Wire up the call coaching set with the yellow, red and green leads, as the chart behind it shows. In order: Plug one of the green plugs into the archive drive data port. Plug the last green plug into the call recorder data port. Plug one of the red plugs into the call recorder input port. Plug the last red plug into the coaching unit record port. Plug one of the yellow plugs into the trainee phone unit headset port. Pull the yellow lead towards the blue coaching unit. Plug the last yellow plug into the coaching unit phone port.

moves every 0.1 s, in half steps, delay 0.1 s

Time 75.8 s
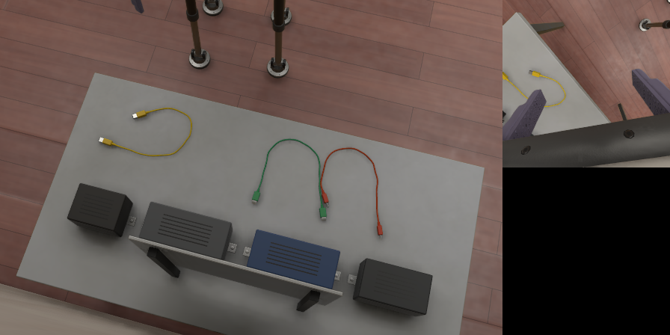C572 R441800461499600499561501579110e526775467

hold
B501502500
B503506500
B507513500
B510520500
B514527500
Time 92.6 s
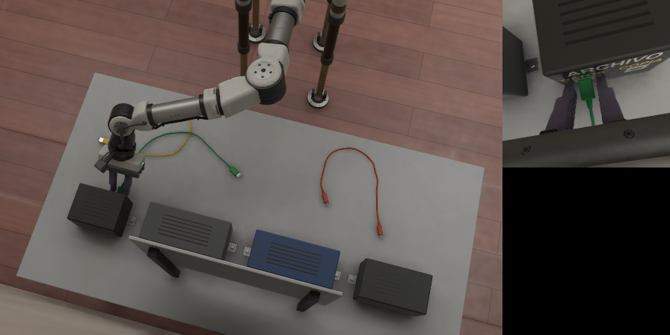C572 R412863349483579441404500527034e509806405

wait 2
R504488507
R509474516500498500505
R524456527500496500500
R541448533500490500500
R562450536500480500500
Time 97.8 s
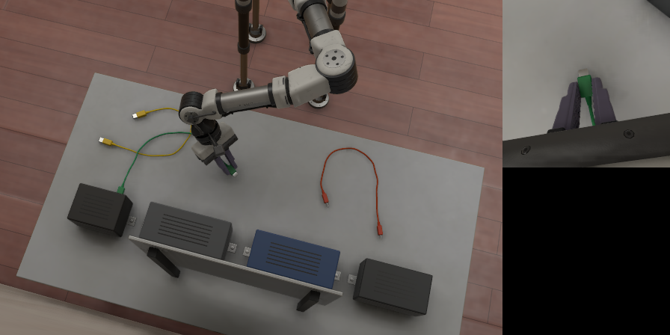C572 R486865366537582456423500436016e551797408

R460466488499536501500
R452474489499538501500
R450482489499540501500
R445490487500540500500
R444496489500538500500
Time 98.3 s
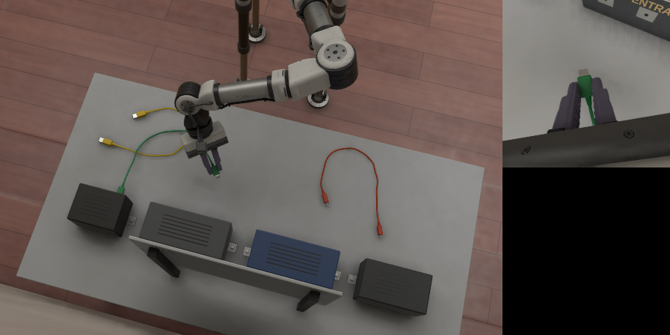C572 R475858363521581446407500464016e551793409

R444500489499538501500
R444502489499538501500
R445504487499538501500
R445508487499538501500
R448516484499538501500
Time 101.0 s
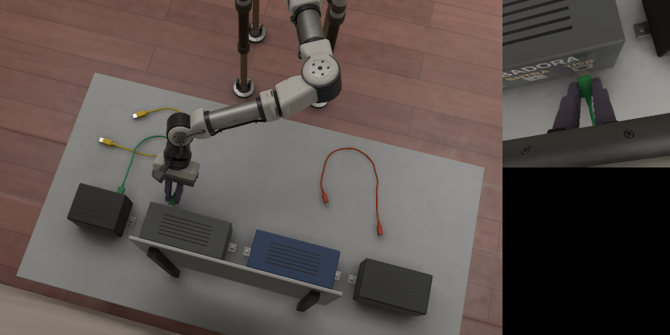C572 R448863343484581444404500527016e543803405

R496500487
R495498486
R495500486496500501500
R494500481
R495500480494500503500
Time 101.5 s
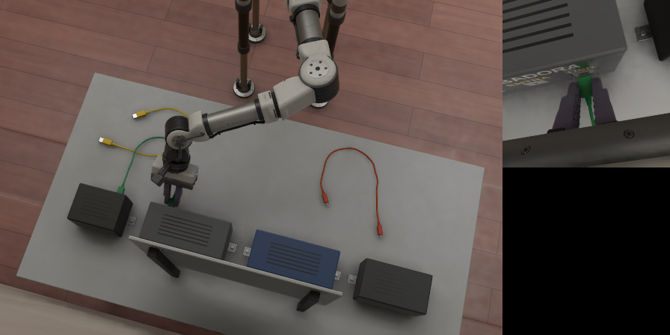C572 R448863342485582444404500527016e541804404

R501500501499500501500
hold
hold
hold
hold
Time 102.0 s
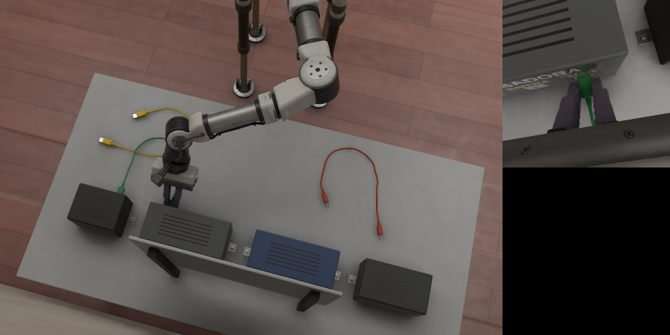C572 R448863341484580443404500527016e541804404

hold
R503498506
hold
R501498507
hold
hold
R500498500500500500500
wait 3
R501498501500500500519
hold
hold
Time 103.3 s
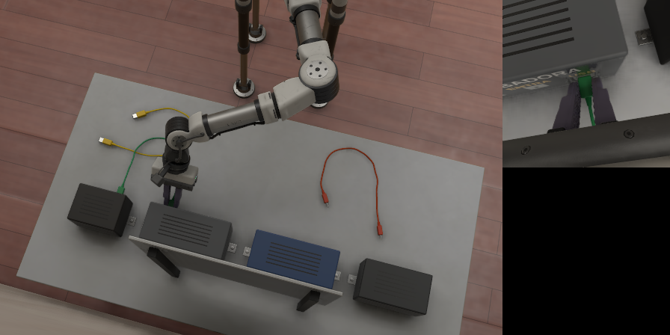C572 R448863341484580443404500527016e541804404

hold
hold
hold
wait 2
R504486510
R512468522500500500505
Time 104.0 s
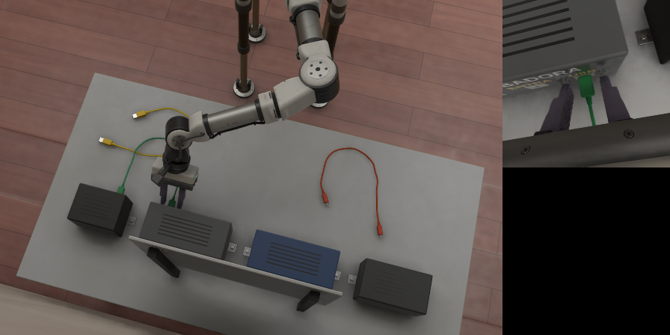C572 R448863341484580443404500527035e541804404

R534446532500498500500
R558438534500494500500
R583446530500488500500
R603462525501484499500
R615480517501484499500
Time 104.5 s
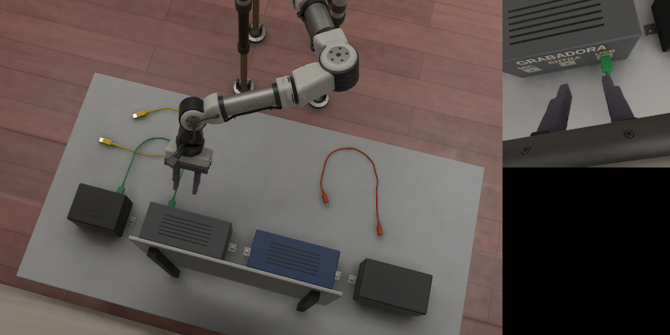C572 R461851348487580442402500522040e552796408

R618490512503482500500
R621500509503482500500
R620504508501482499500
R620506505501482499500
R617508505500482500500e572492556
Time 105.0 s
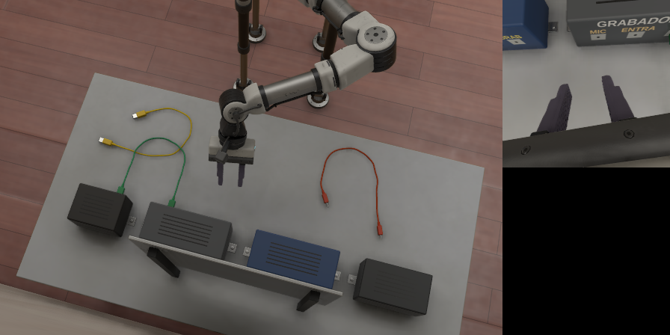C572 R491849352496581442400500507040e574792419

R620508505500480500500
R619508506501482499500
R619510506503482500500
R619514506503482500500
R617516508500482500500
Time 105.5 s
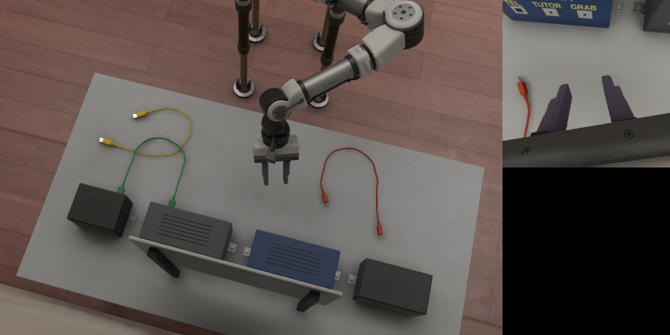C572 R521852353505582442400499491040e592792434

R613518509500482500500
R602520508500482500500
R590522508501482499500
R565520506501486499500
R542514505501490499500
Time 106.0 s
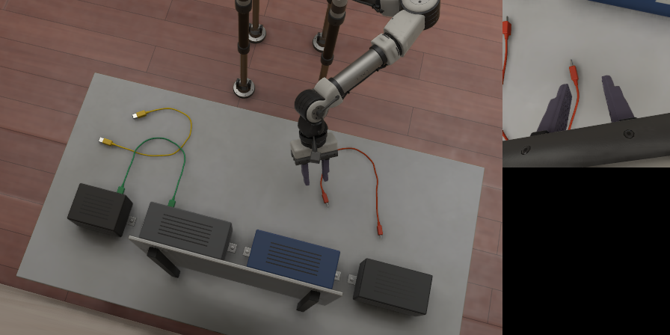C572 R547856355514582444403500476040e603795449

R518508502e505496509
R507502502500498500500e500494503
R500500500
hold
hold
hold
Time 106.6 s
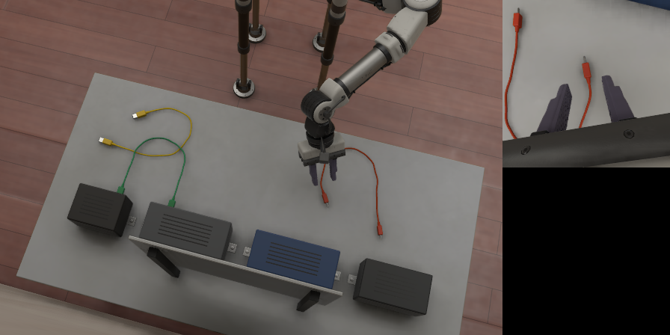C572 R550858356515582445404500473040e605795451

R502512493500500500489
R505524485
R507542475500502500500
R509552471
R510554472
R507548478
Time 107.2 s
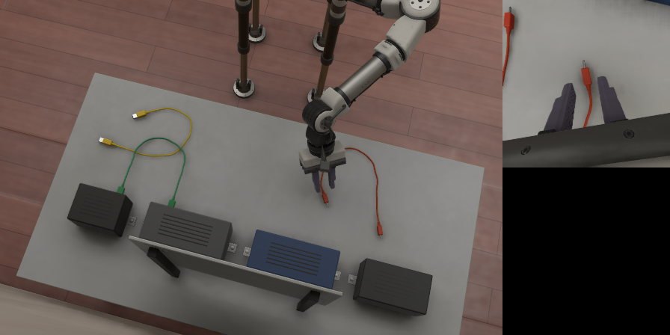C572 R552865352515582445404500474029e604799448

R504536486
R502522490
R502512496
hold
hold
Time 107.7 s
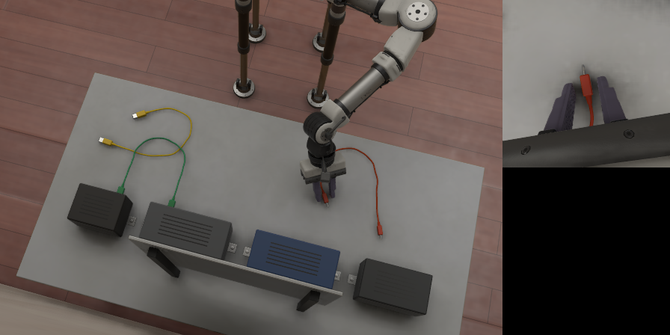C572 R553873348515582445404500474029e604804445

R501506499501500501471
hold
hold
hold
hold
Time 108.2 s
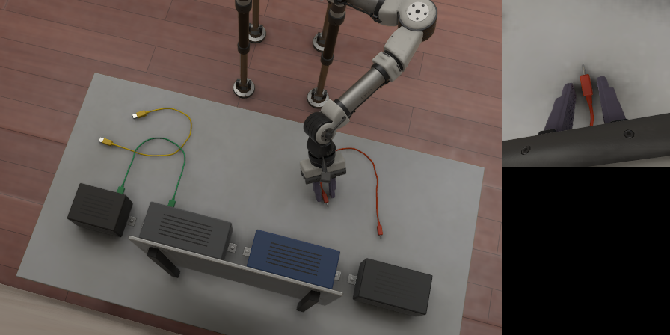C572 R553873348515582445404500474026e604804445

R496506498499502501500
hold
hold
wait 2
R493490498
R485472498
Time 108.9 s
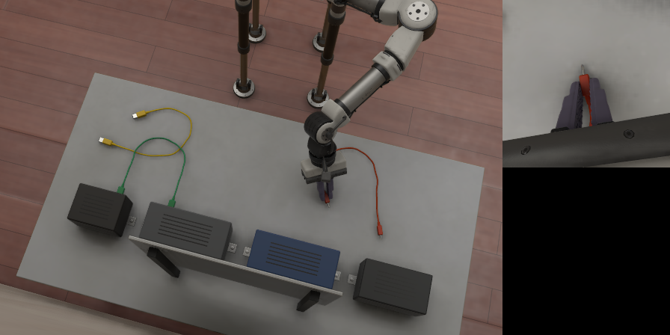C572 R553873348515582444403500474011e604804446

R469446501500504500500
R450430507500508500500
R427430512500514500500
R410442514500518500500e473462476
R399460516500520500500
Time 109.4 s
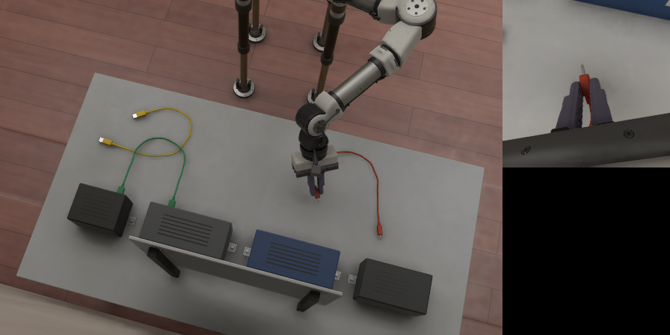C572 R543860349512582444402500479011e601798444

R393472518500520500500
R390486521500520500500
R391492520500520500500
R390498521500520500500
R390500521500520500500
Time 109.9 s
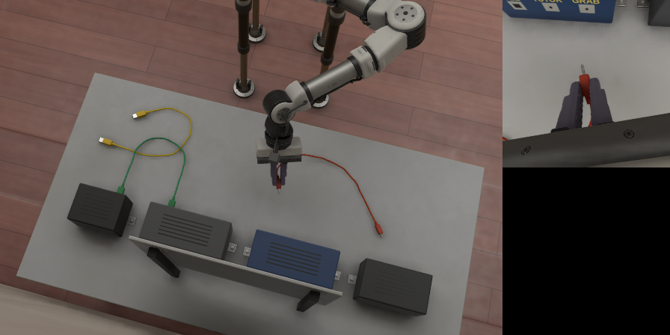C572 R517854354502582443400500496011e592793434

R390504518499520501500
R389508514499520501500
R389512511500518500500
R391518504500518500500e428508449
R399530489500520500500
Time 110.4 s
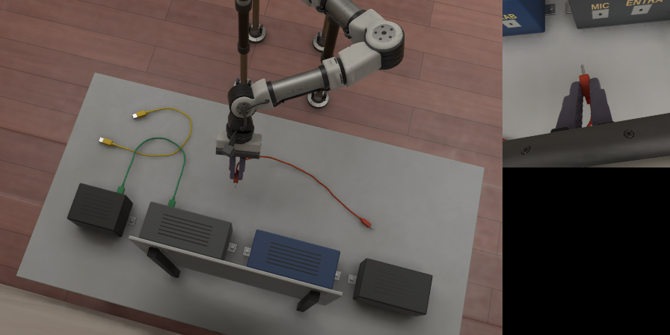C572 R488855358492582443401500513011e578795421

R408540472499518501500
R425536455500514503500
R445528447501510501500
R469514450
R484506464
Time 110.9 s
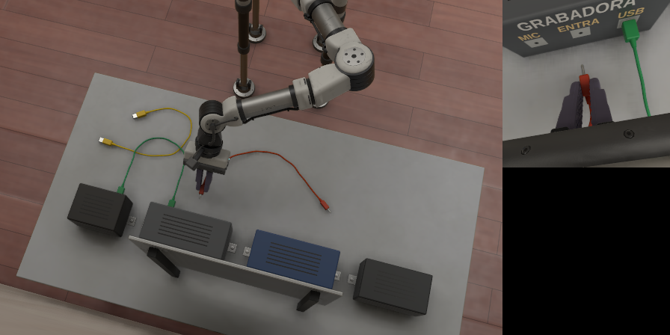C572 R467863350485582445403500526011e561801410

R494500481
R499500493
hold
hold
hold
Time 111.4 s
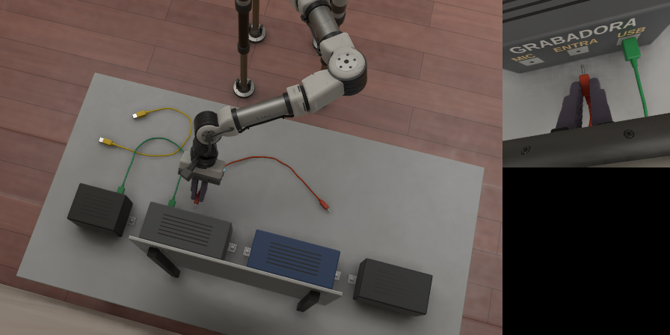C572 R465864345484582445404499527011e558803409

hold
R499500496
R498500491497500500500
R498500489
R498500489
R498500489
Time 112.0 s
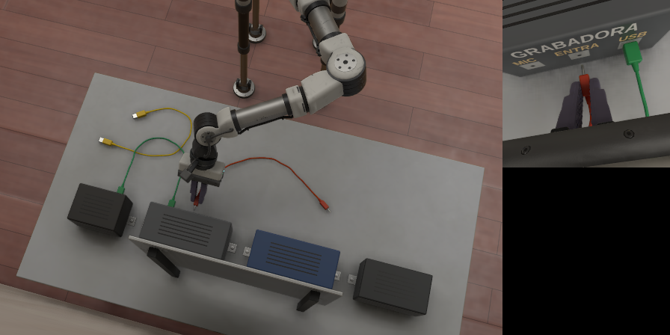C572 R465864343484581444404500527011e558803409

R498500489
R498500489
R498500489
R496500490
R496500490
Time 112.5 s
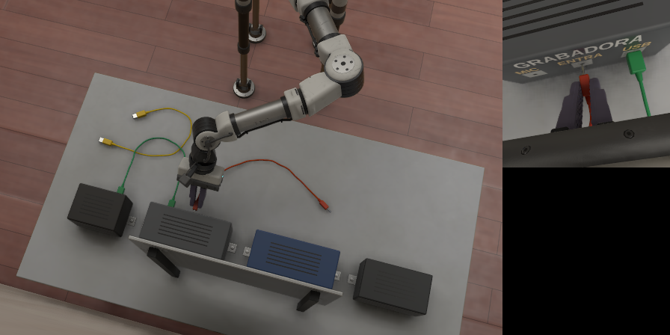C572 R464864340484581444404500527011e556803408

R496500490
R495498486
R494498484
R495498486
R496498487497500503500
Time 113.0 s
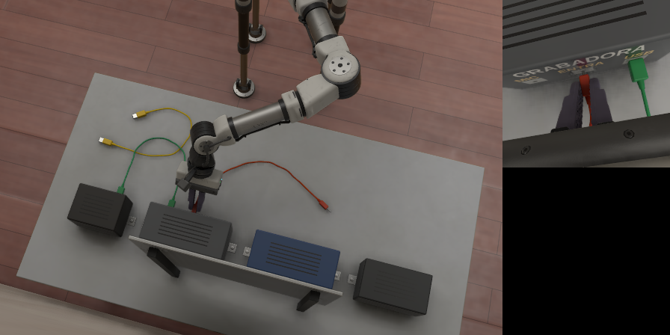C572 R464864338485582444404500526011e555804407

R495498486
R495498483494500503500
R494498481
R494498481
R499498499497500500500
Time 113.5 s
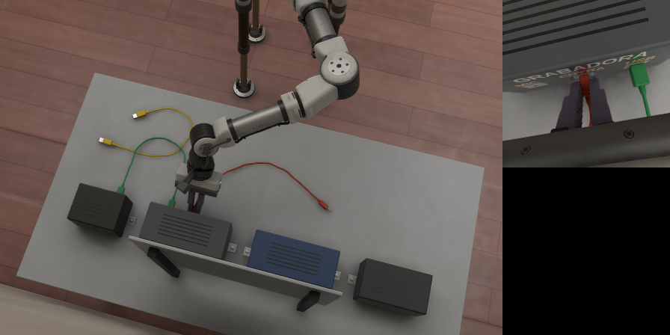C572 R463864337484581444404500526011e554805407

hold
hold
hold
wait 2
R500496503497502503500
hold
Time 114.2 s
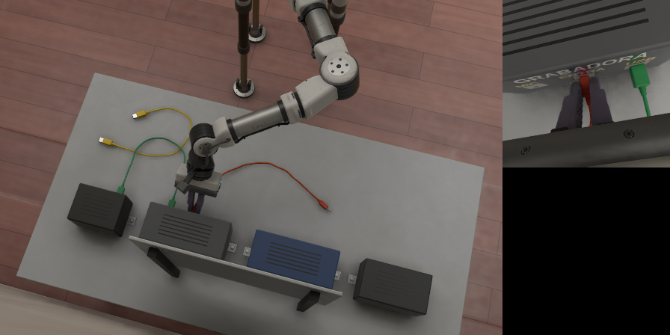C572 R463864337485581443404500526011e554805407

hold
hold
R500498500
hold
hold
hold
R500500500500500500500
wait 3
R500500500500500500519
hold
hold
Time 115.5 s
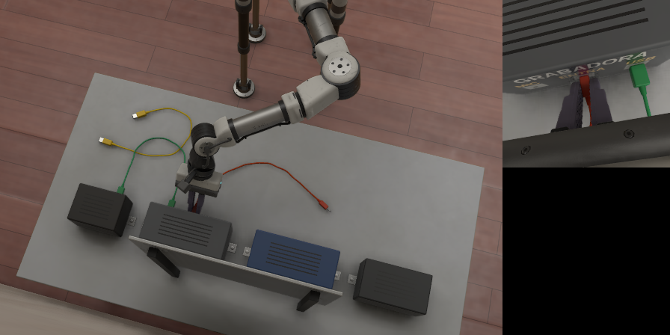C572 R463864337484580443404499527011e555805407

hold
hold
hold
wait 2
R502486509
R510468518499500499510
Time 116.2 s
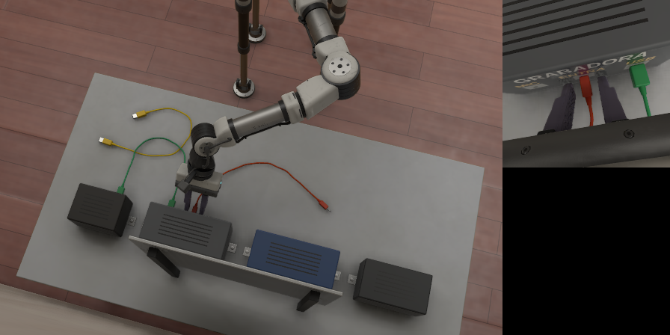C572 R463864337484580443404499527030e555805407

R527450527497496500500
R547442531500488500500
R572448527501478501500
R589458522503468500500
R603474515501462499500
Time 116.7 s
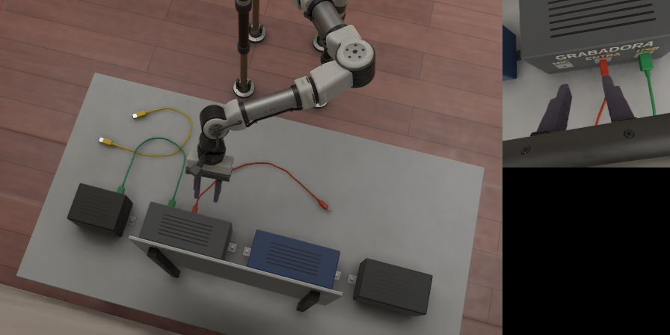C572 R474852343489580441401499517040e562797412

R604482511501462499500
R609490507501460499500
R609494504503460500500
R609498504501460499500
R609502504501460499500
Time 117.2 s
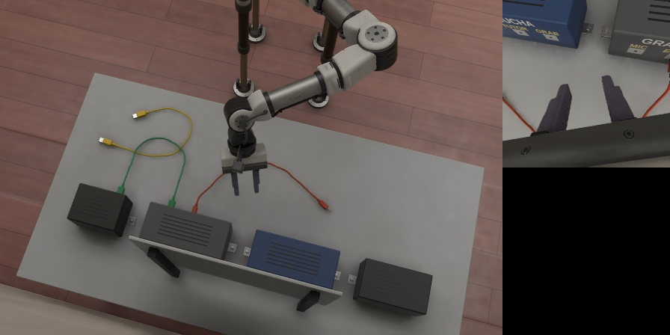C572 R501848346509581442401499483040e575792420

R607506506501460499500
R607508506503460500500e534490532
R606510507503460500500
R603512507500460500500
R593516508500462500500
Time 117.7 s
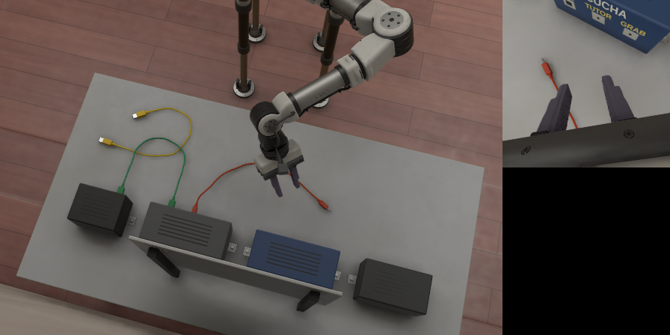C572 R528850348528581449413500450040e584790428

R580518509501464499500
R559516509501470499500
R538514506500478500500
R518506502
R507502502500496500500
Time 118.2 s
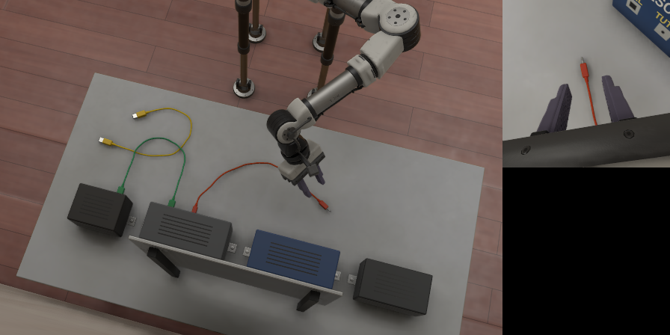C572 R544854349540581458429499430040e589791432

hold
hold
hold
R503510495500500500489
R509522489
R516540485
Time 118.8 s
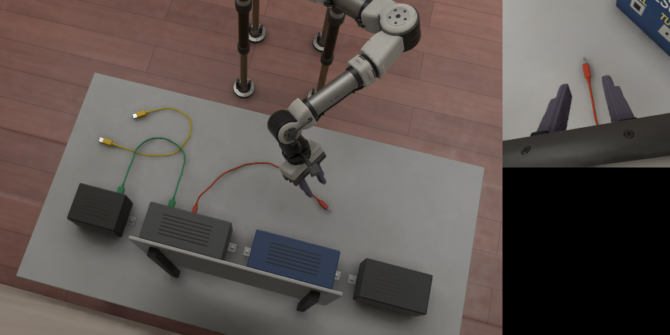C572 R545854349541581458429499429040e589791432

R519550483
R519556483
R519554483
R518550484
R514542485
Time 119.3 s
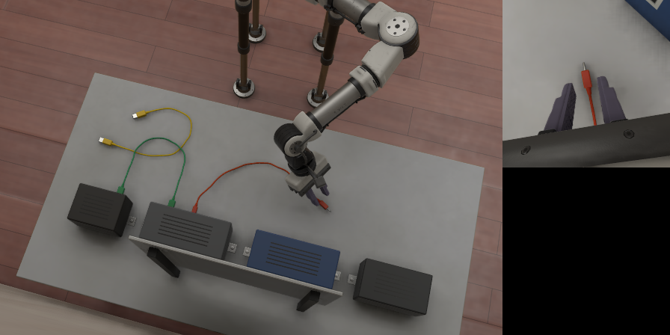C572 R549866345541581459429499429029e590798430

R509532489
R506520495
R501510499
hold
hold
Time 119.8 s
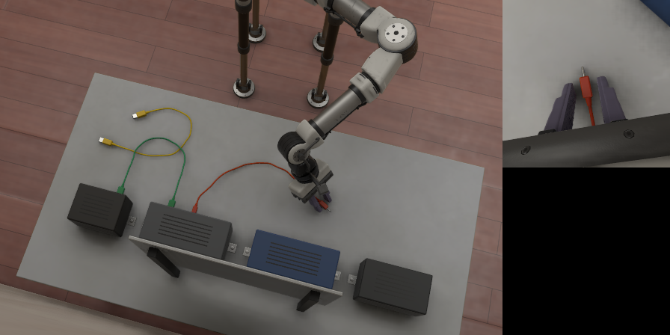C572 R551872343541581458429499430029e590802429

R501508499501500501471
hold
hold
hold
hold
R499508496
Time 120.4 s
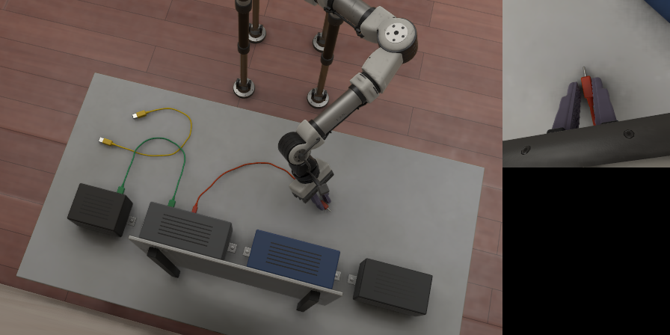C572 R552872343541581459429500429012e590802429

hold
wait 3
R499502499
R497496497
R495484497
R492470497500504500500
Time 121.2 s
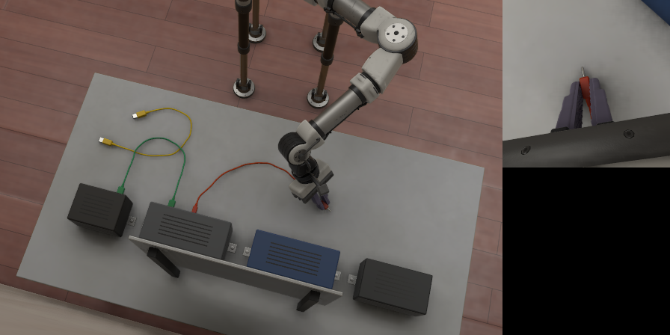C572 R551872343541582459429500430011e590802429

R486462496500514500500
R482464495499526499500
R475466493499534499500
R469470493499540501500
R464476492499542501500
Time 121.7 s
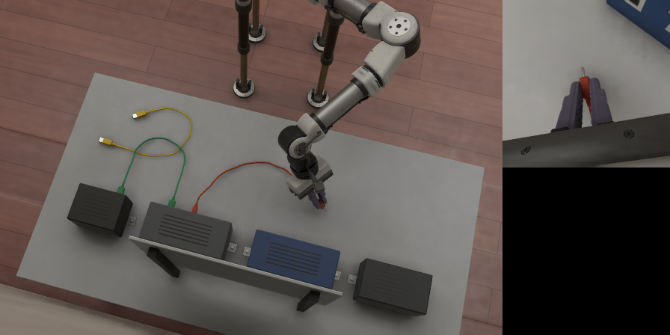C572 R548864342534581453419500441011e591798431

R461484492499542501500
R457490491499540499500
R455498492499540499500
R454502493499540499500
R456506493499540501500e505506503
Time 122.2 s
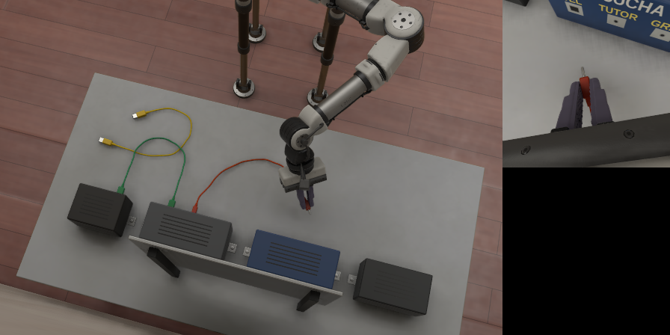C572 R537861340516581443404500473011e593797434

R457506491499540501500
R457508491499542501500
R457506488499542501500
R460506482499538501500
R464504478500532500500
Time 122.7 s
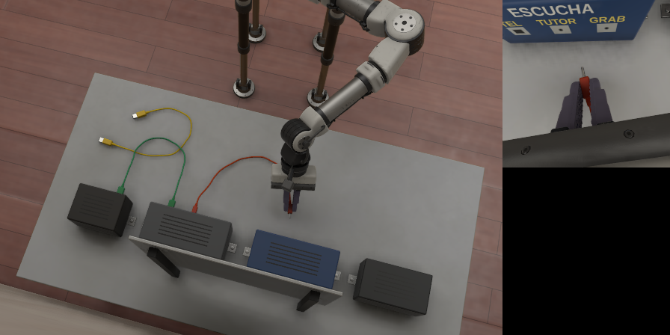C572 R526862337495581441400500509011e594800433

R467504476500526500500
R474502475
R483502475500506500500
R491502481
R496500487
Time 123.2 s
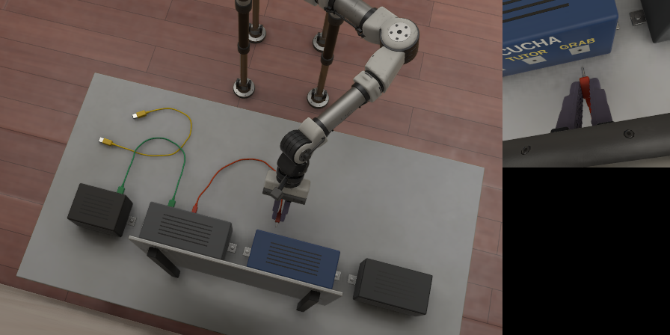C572 R519863331484581443404500527011e591803429

R499500493
hold
hold
hold
R499500499
R500502494
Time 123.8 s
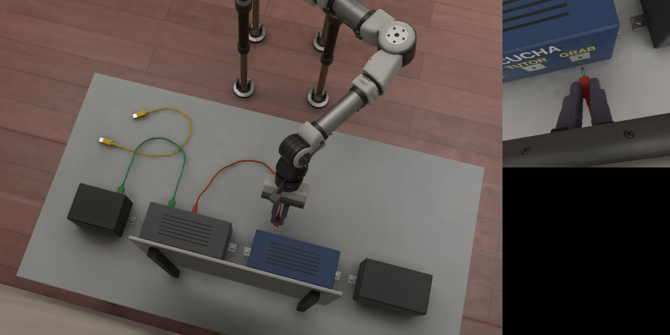C572 R519863329484581443404500527011e589804428

R499504490
R498504489
R496502490
R498500489
R498500489
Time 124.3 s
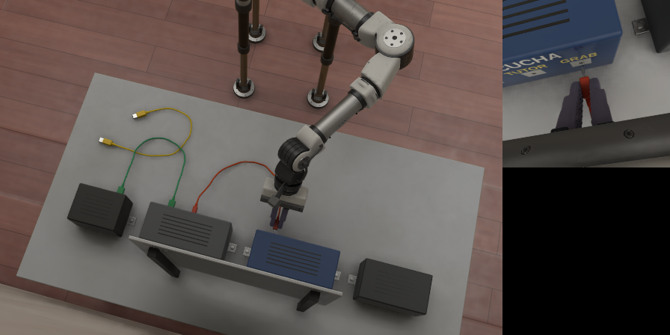C572 R518864327484581443404500527011e588804426

R498500489
R496500490
R498498489
R496498487
R496498487
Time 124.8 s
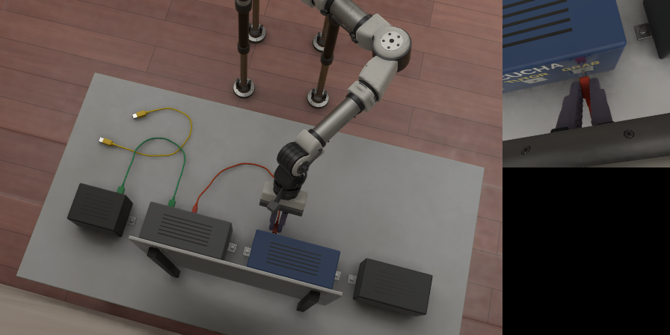C572 R518864325485581444404500527011e586805425

R496498487496500501500
R495498486
R495498483
R495498483496500501500
R495498483494500503500
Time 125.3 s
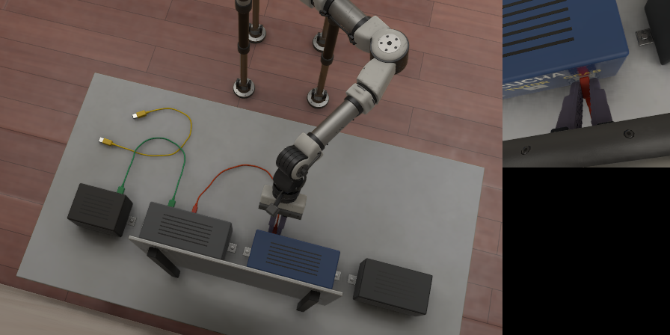C572 R517864322485581443404500527011e585806423

R500500500499500501500
R500500500497500500500
hold
hold
hold
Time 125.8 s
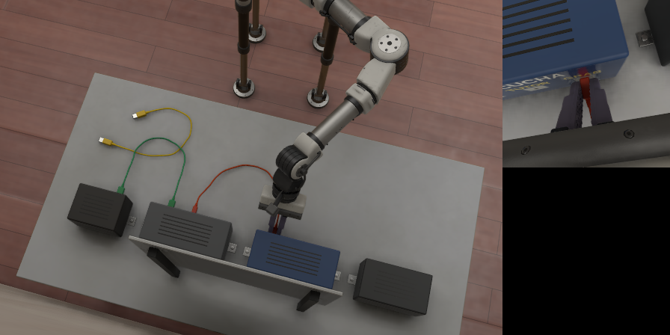C572 R517864322485580442404501527011e585806424

hold
R500498500497500503500
R500498503
hold
hold
R500498500
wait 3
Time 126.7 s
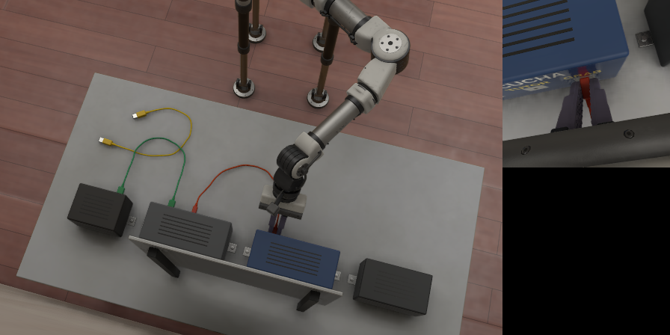C572 R517864322484580442404500527011e586806424

R500498500500500500519
hold
hold
hold
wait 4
R501488510
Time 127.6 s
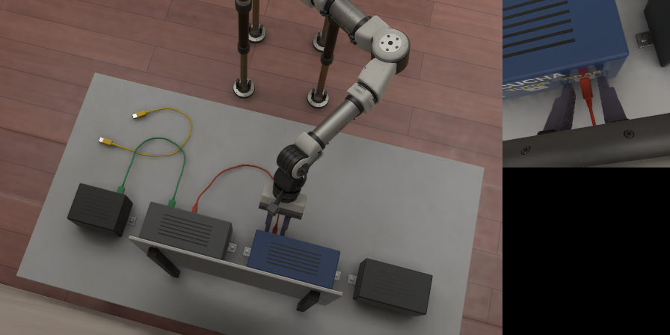C572 R517864322484579441404500527030e586806424

R500470518500502500510
R490450533499506499500
R474440545499510499500
R447446555500522500500
R428456557500532500500
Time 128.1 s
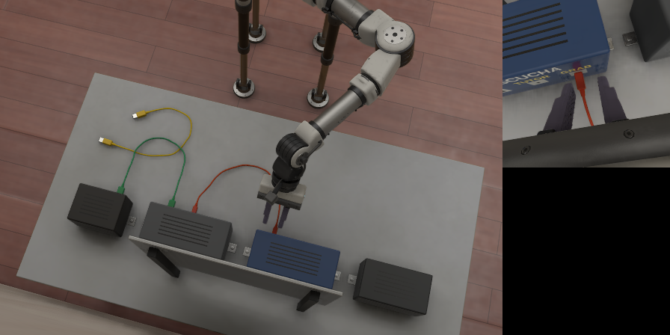C572 R515856328482579442405501530030e588801427

R413474559500538500500
R405484556500540500500
R402494553500542500500
R402498550500542500500
R402502550501540501500
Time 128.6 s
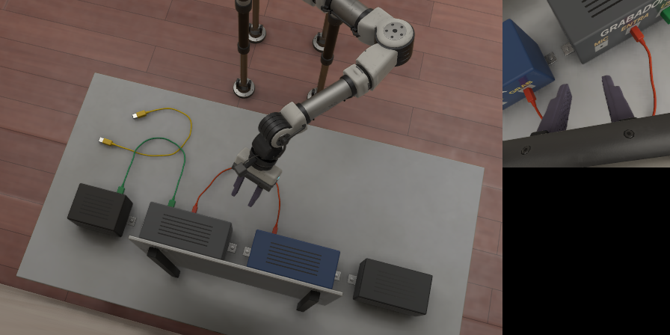C572 R493849342465579450419501558040e586799426

R401504549501540501500
R401506549500540500500
R402504550500542500500
R402504550500542500500
R404504549499540501500
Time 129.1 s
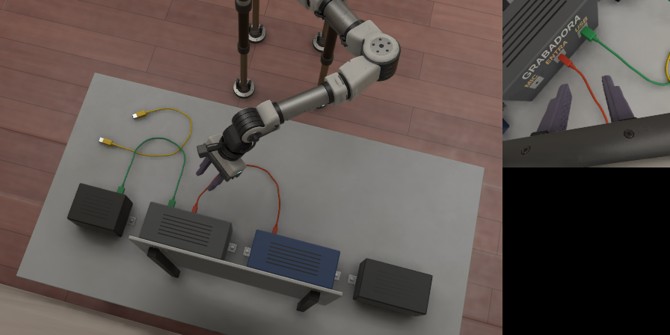C572 R468850354450580466444501583040e577804418

R404504549499540501500
R405504550501540501500
R405504550501540501500
R405508550500540500500
R407508549500542500500
